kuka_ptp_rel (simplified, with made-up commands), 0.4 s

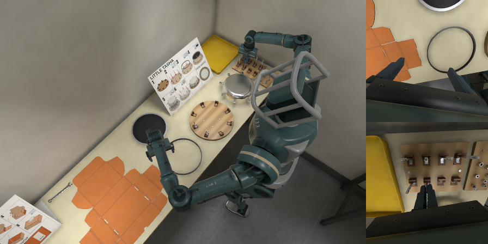R joints 66 80 -84 79 89 -72 87, 406 -554 80, 0 0 -100, -100 -5 0, 5. L joints 89 57 -95 95 89 -85 3, 481 308 165, -1 1 -100, -58 -82 0, 110. Torso joints 474. Base. Camera 68 611 1381, 30 -38 -88, -84 -53 -6

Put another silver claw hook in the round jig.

R: PTP_REL {A1 4.16, A2 2.45, A3 3.78, A4 3.39, A5 -0.79, A6 -8.03, A7 0.74}
R: GRIP(0.0)
